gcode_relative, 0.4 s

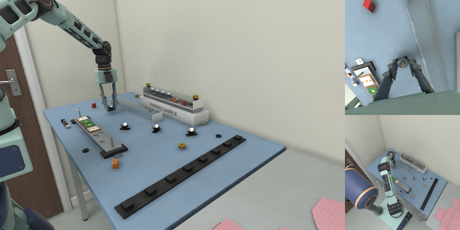R 497 432 46, 0 0 -100, 100 -8 0, 34. Base. Camera 97 -579 355, 59 73 -34, 77 -64 -4

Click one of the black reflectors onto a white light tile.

G91 G1 X-61.4 Y-13.5 Z46.6 A0.0 B0.3 C1.2 S24.3
